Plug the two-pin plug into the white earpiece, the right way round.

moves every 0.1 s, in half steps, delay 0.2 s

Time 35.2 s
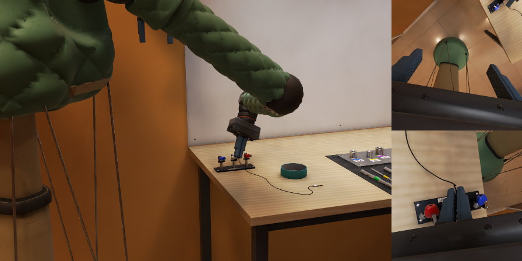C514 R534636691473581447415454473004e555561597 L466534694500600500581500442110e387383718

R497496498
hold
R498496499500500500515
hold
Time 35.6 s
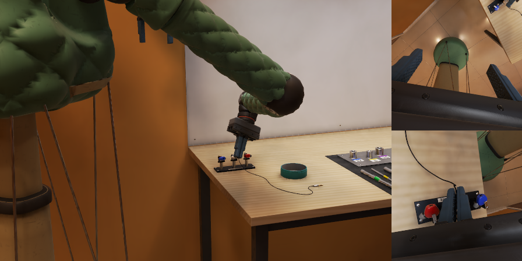C514 R533636691473581448415455473004e555561596 L466534694500600500581500442110e387382718

hold
hold
R498498499
hold
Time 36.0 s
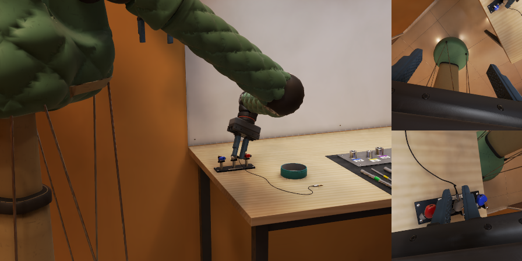C514 R534636691473581448415454473019e555561596 L466534694500600500581500442110e387382718

hold
hold
R497492501
R501486503
R504478505506500502500
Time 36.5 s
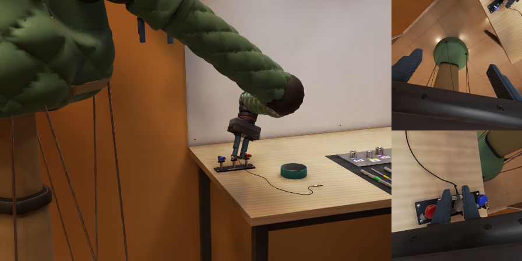C514 R534636691473581448415454473019e555561596 L466534694500600500581500442110e387382718

R508470506512500503505
R509464504522498507500
R511460502531498511504e523488462
R512458501535498512500e525488452
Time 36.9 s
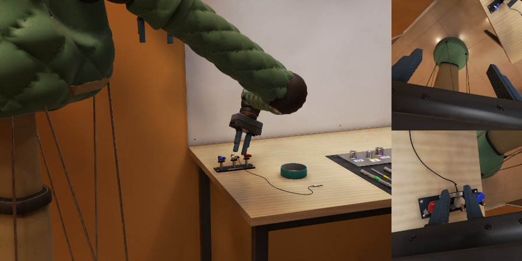C514 R536630692471585455417455468024e558559592 L466534694500600500581500442110e387382718

R510456499537500513503
R509458501536500515500
R509460501533500512500
R506468502526500508500
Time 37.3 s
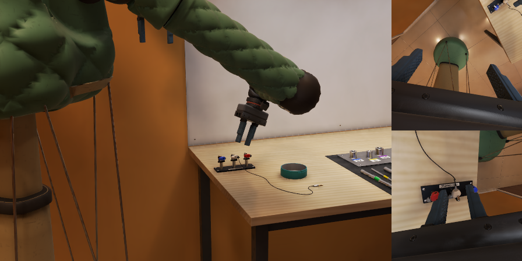C514 R539622693463590478421457456031e563557578 L466534694500600500581500442110e387383718

R504480501516502506500
R500488500508500503500
R498494499503500502503
hold
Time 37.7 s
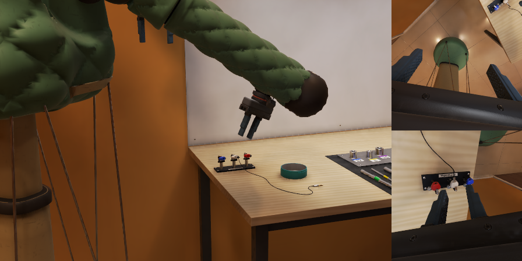C514 R540617693459591491423460450031e564557572 L466534694500600500581500442110e387383718

hold
hold
hold
hold
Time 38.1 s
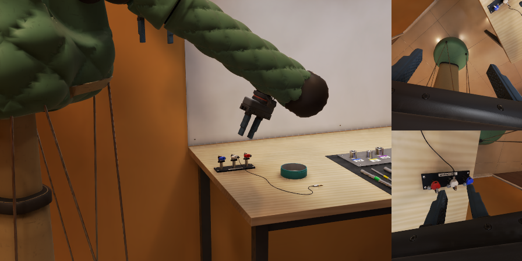C514 R540617693459591491423460450034e565557571 L466534694500600500581500442110e387383718

hold
hold
hold
hold
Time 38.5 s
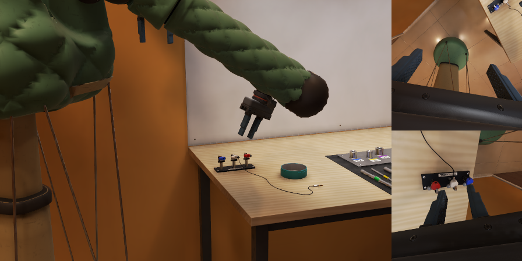C514 R540617693459591491423460450034e565557571 L466534694500600500581500442110e387383718

hold
hold
hold
hold
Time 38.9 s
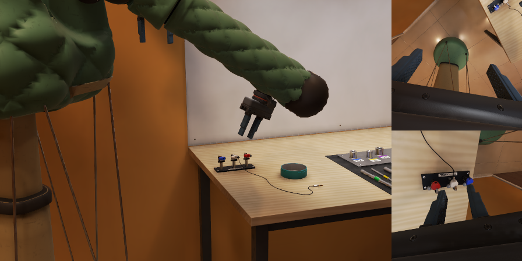C514 R540617693459591491423460450034e565557571 L466534694500600500581500442110e387383718

done
